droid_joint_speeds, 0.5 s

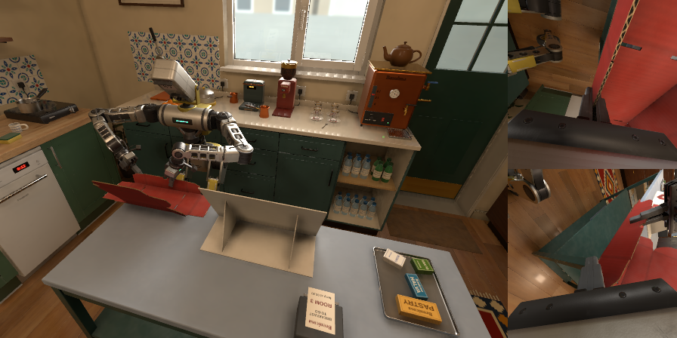R joints 82 73 -99 128 -76 33 -119, 371 -127 58, 20 73 -65, 25 61 75, 0. L joints 78 40 -78 111 -90 79 -20, 404 64 69, 0 -34 -94, 100 0 0, 3. Torso joints 340. Base. Camera 1271 668 800, -82 -18 -54, -23 97 3

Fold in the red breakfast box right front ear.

[-0.03, -0.37, 0.13, -0.51, 0.24, 0.11, -0.20, 1.00, 0.00, 0.00, 0.00, 0.00, 0.00, 0.00, 0.00, 1.00, 0.000, 0.000, 0.000, 0.000]
